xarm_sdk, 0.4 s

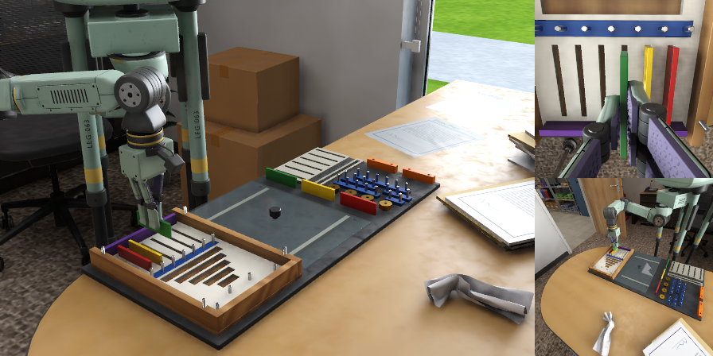R 642 1 103, 0 0 -100, 62 -78 0, 5. Base. Camera 1732 -3 668, -89 18 -42, 21 98 -1
arm.set_servo_cartesian([642.3, 1.0, 103.3, -179.9, 0.0, 38.3])
arm.set_gripper_position(34)
base.move(0.0, 0.0, 0.0)

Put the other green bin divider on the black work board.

arm.set_servo_cartesian([634.7, 10.1, 107.6, -179.9, 0.2, 38.3])
arm.set_gripper_position(0)
base.move(0.1, 0.0, 0.0)
